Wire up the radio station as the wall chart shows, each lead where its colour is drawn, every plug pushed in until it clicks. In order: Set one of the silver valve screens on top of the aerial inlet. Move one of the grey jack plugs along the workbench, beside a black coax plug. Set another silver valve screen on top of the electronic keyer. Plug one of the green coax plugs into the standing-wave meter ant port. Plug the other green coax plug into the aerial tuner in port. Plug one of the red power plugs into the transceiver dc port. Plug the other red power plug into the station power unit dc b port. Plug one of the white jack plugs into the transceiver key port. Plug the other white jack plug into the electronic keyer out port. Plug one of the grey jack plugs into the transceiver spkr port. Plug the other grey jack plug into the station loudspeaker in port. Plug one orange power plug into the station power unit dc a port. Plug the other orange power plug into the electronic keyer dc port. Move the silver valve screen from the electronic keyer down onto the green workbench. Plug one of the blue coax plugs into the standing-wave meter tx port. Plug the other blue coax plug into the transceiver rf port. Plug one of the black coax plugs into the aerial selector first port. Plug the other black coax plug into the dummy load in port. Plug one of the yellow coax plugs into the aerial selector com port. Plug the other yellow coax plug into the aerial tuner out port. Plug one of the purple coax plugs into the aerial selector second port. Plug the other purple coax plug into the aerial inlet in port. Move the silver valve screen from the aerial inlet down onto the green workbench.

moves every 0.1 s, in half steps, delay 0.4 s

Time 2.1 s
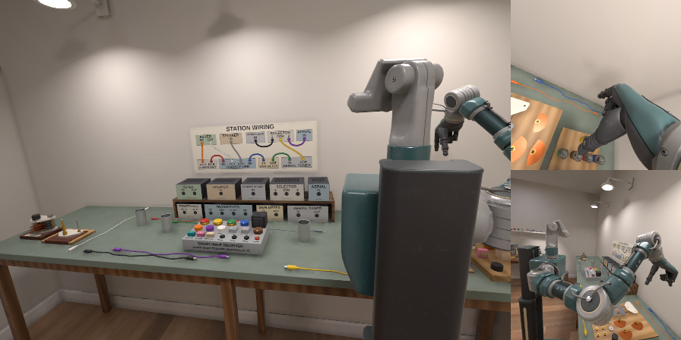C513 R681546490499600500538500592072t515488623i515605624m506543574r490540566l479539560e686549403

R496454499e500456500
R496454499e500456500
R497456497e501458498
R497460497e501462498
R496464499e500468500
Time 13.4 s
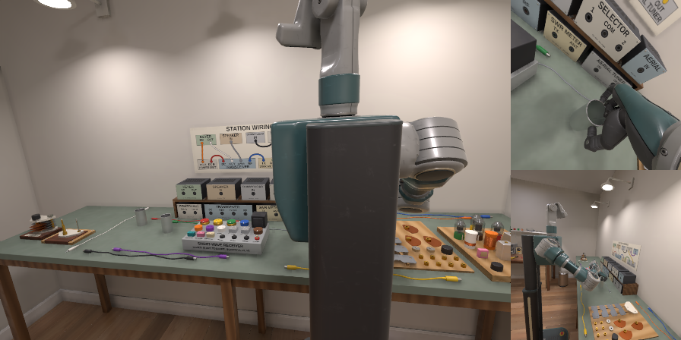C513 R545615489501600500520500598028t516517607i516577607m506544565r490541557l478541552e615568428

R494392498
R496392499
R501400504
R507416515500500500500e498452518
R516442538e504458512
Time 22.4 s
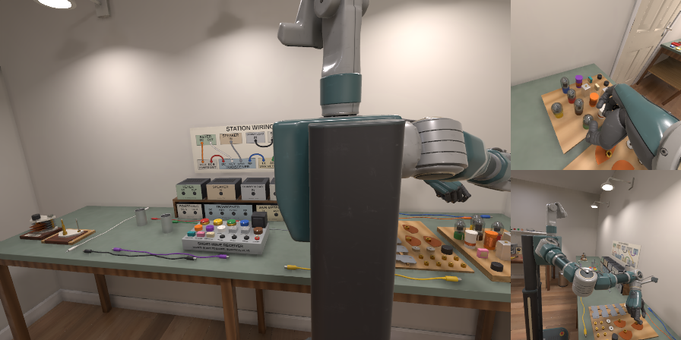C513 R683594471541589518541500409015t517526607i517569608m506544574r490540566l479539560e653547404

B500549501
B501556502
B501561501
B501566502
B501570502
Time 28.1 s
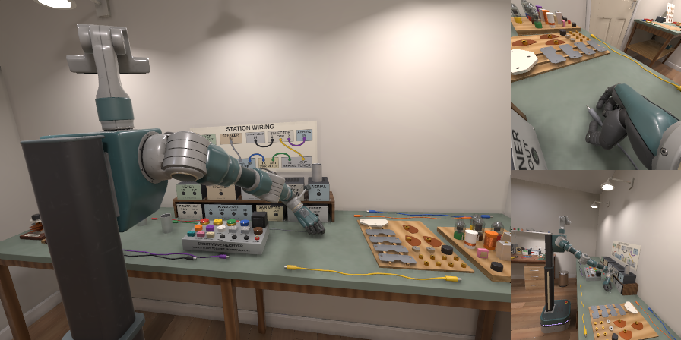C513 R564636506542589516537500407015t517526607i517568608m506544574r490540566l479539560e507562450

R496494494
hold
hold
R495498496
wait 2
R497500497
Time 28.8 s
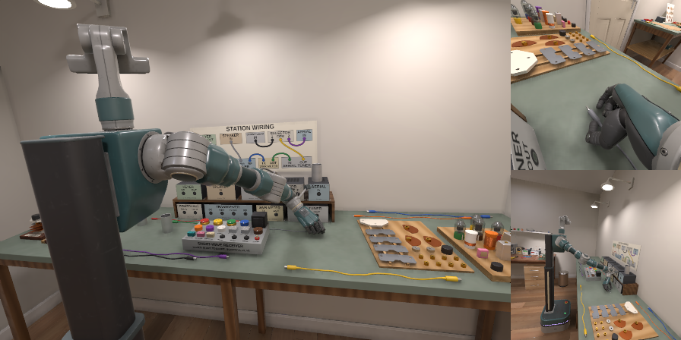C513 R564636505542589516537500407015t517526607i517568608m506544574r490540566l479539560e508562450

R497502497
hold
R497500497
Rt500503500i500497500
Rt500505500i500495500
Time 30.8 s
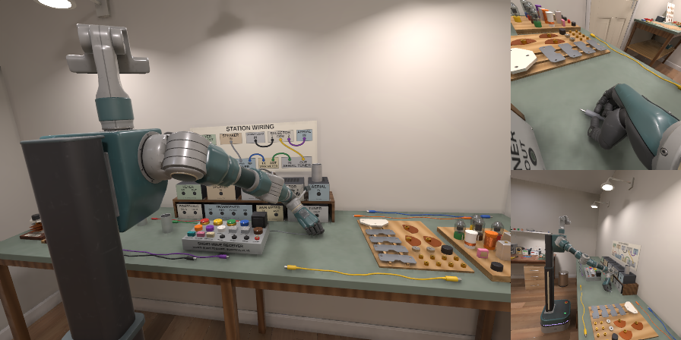C513 R564637505542589516537500407001t518534606i519555608m506544572r490540564l479539558e506562451

Rt501512493i503487491m500500497l500500498
Rt502515491i504485489m500500497r500501497l500501498
R497500497t502517489i504483487m500500497l500501498
Rt502520488i504481485m500501498
Rt502522486i505479483m500501498r500501499l500501499
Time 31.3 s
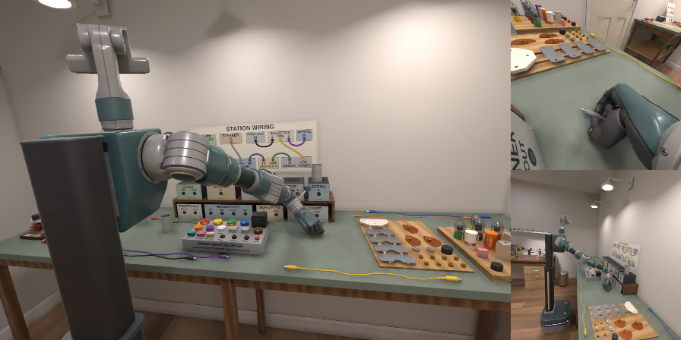C513 R564638505542589516537500407000t518535606i519556608m506544567r490540559l479540554e506562451

Rt503523485i506478482l500501499
Ri505478482r499502499
hold
hold
R497476497500498500500
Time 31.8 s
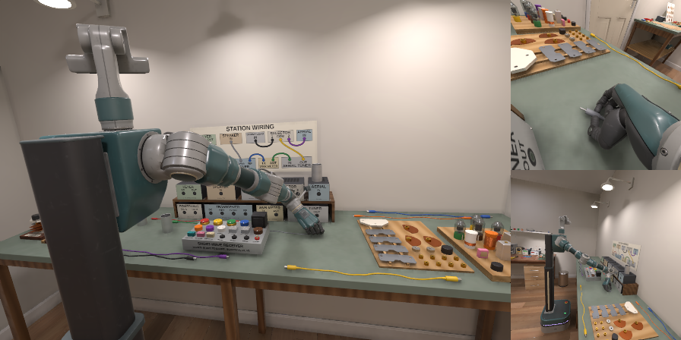C513 R564638505542589516537500407000t518535605i519556608m506545563r490541557l478541552e506562451

R495454496500496500500
R494428494501488498500t502521486i505479483
R490414492500478500500
R486400491500470500500t503522485i506478481
R482394491500468500500e564456440
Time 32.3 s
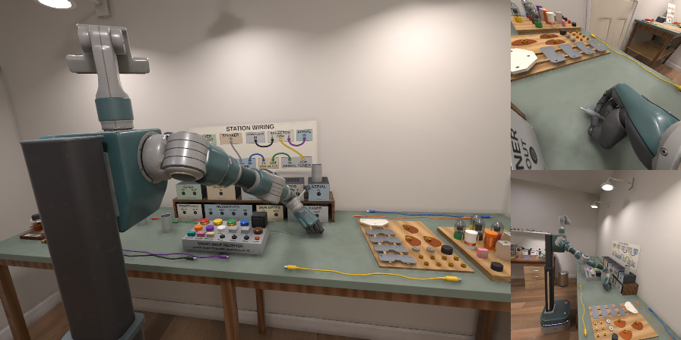C513 R564635505542589516538500407000t518535606i519556608m506545562r490543556l478542551e507562450

R477392492500466500500e555452445
R473392493500466500500e545452450
R473392493500468500500e538454454
R471394492500468500500e532456458
R469394491500468500500e527460459
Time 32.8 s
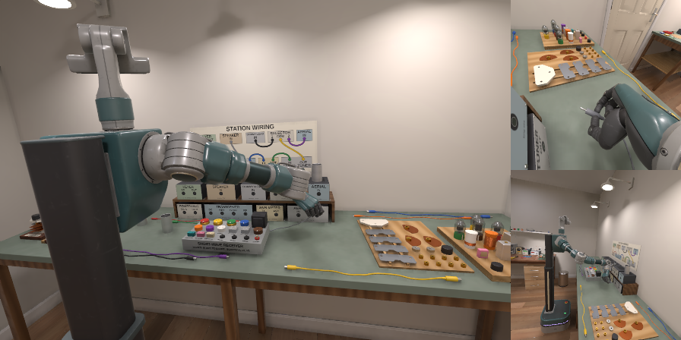C513 R561612504538589525557500418000t518535606i519556608m506545562r490543556l478542551e525554434

R467396491500466500500e524458462
R468396489500466500500
R465396490500468500500
R464396489500468500500t502519488i505480484r500501499
R464396489503468499500t502514492i504484488m500501498r500501498l500501499
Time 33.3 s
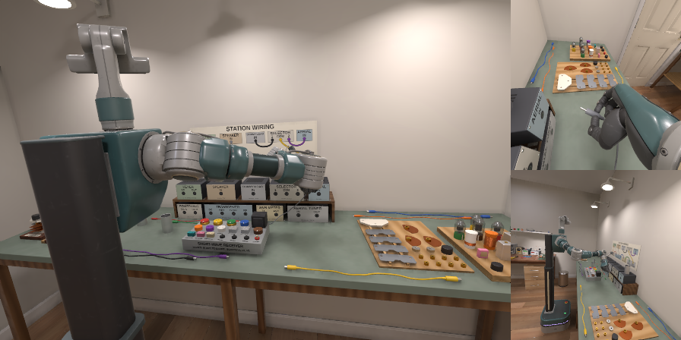C513 R554584503529589536578500438000t518535606i519556608m506545562r490543556l478542551e535543422

R464398489507466498500t501510494i503487491
R462398489510466497500t501508495i503489492m500500499r500501499
R462398489510466497500m500500501e508466471
R460398488511468498500
R459398490513468498500m500500501r500500501l501499501
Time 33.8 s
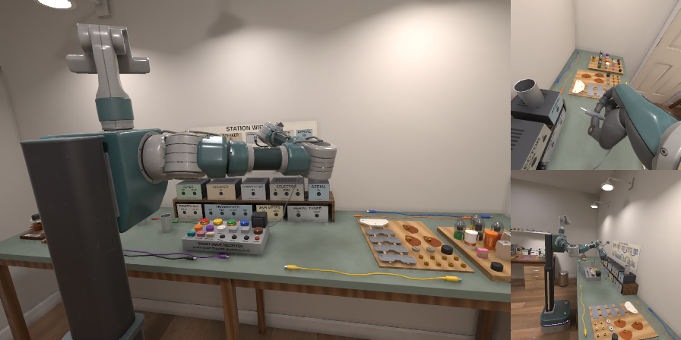C513 R545558501518588543593500463000t518535606i519556608m506545561r490543555l478542550e539533414

R459400490513466498500t501510495i503488492
R457400489513466500500t501513493i503486490
R458398487513466500500t501516491i504483487
R456398487510466501500t502518489i505481485m500500501
R455400488508466501500t503520487i505479483e498474499
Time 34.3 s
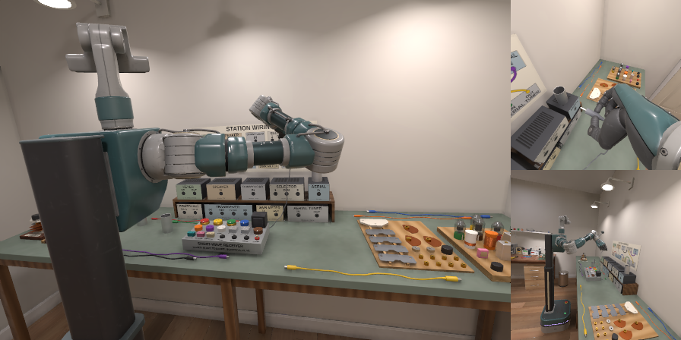C513 R534529499503582557600499495001t518535606i519556608m506545562r490544555l478542550e541525406

R455400488508466503500t503523485i505478481e498476512
R457402489506468502500e495474521
R459412490502470501500
R464422489501474498500t502519488i504481484m500500499
R471438492500480500500t502515492i504484488m500500498r500501499l500501499
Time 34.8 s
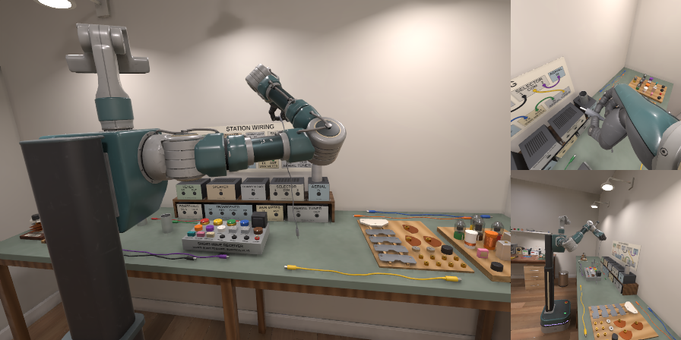C513 R524507496487578561598499522000t518535606i519555607m506545563r490544556l478542551e541521406

R477454494500486500500t501510494i502488491r500501498
R487474495500492500500t501508496i502489493r500500499
Rm500500501l500499500
hold
R496500499500500500500
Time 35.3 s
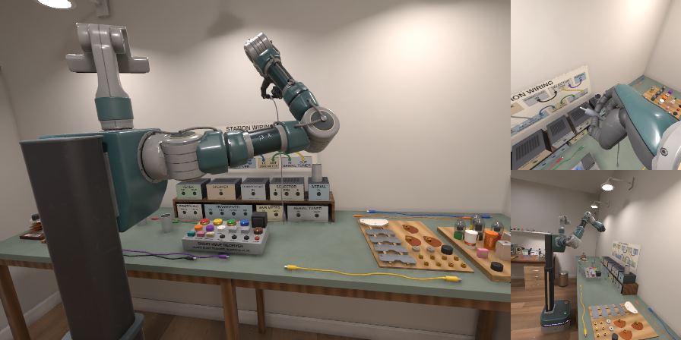C513 R515487494473577558590500543000t518535606i519555608m506545561r490544555l478543550e539514414

hold
hold
hold
R496500501t502509495i499489492r500500501l501500501
hold
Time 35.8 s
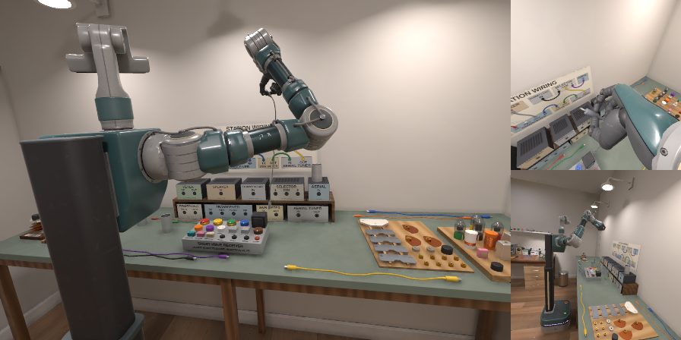C513 R514485494471577557589500545001t518535606i522555608m506545562r490544555l477542550e539512416

hold
hold
hold
hold
hold
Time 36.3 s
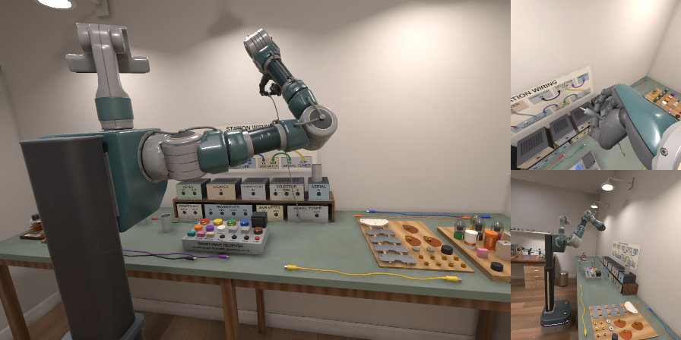C513 R514485494471577557589500545001t518535606i521555608m506545562r490544555l478542551e539512416

hold
B500503500
B499510500
B497521500
B496531499
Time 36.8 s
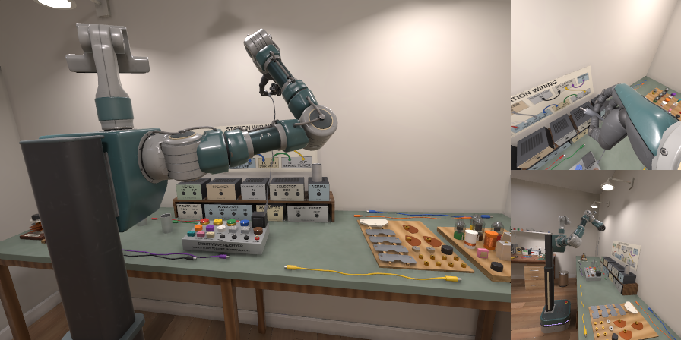C513 R514485494471577557589500545001t518534606i521555608m506545562r490544556l478542551e539512416

R486496497 B495539499
B494547499
B493554499
B492560499
B491564499
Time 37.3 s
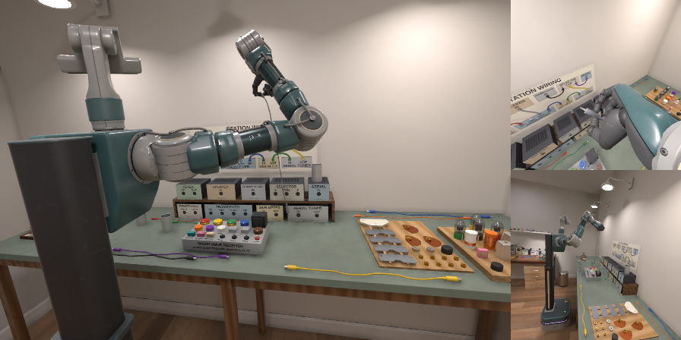C513 R505485495471577557589500545001t518534606i521555608m506545562r490544556l478542551e531512417

B491568499
Rt503509495 B491572499
B491574499
B490574499
B490572498
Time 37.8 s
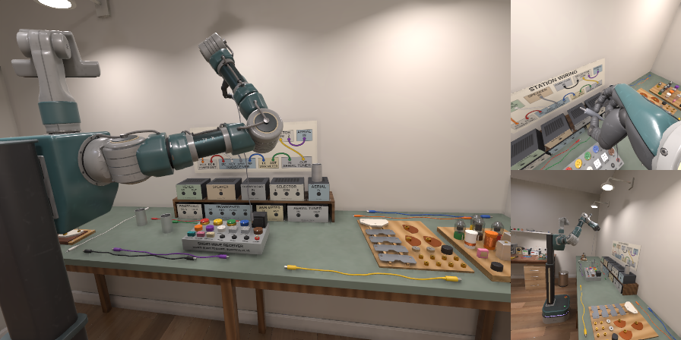C513 R476485496471577557589500545001t518534606i521555608m506545562r490544556l478542551e504512418

B491570498
B492567499
B492563499
B492557499
B493550499
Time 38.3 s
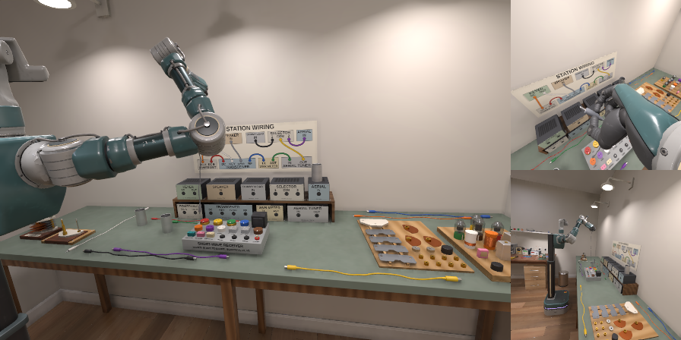C513 R438485498472577557590500545001t519534606i521555608m506545562r490544556l478542551e466512420

B495543499
B496535499
B497526499
B497517500
hold
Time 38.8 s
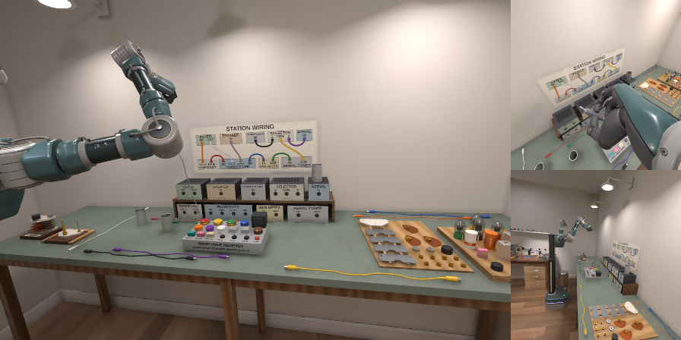C513 R409485500472577557590499544001t519534606i521555608m506545562r490544556l478542551e435513421

hold
hold
hold
hold
hold
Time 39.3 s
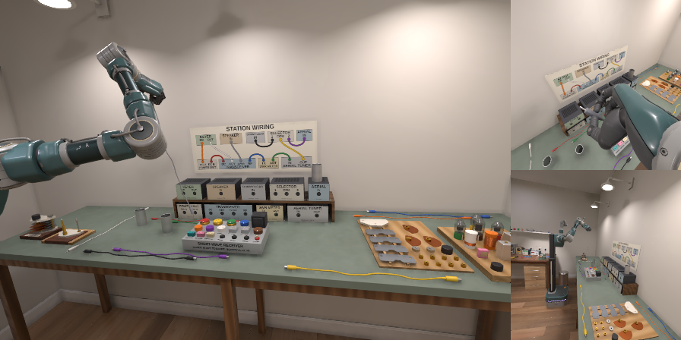C513 R399485501472577558590500544001t519534606i521555608m506545562r490544556l478542551e423513421

hold
hold
hold
hold
hold
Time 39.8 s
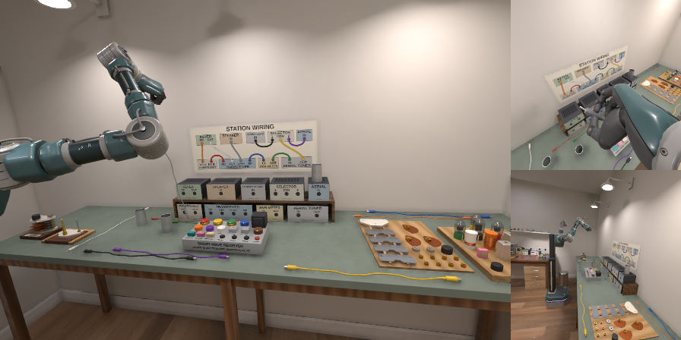C513 R399485501472577557590500544001t519534606i521555608m506545562r490544556l478542551e423512422

R494498498
hold
hold
hold
hold
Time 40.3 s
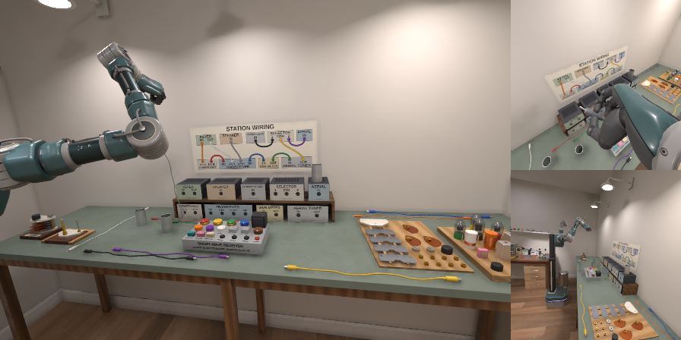C513 R399485501472577557590500544001t519534606i521555608m506545562r490544556l478542551e423512422

hold
hold
hold
hold
hold
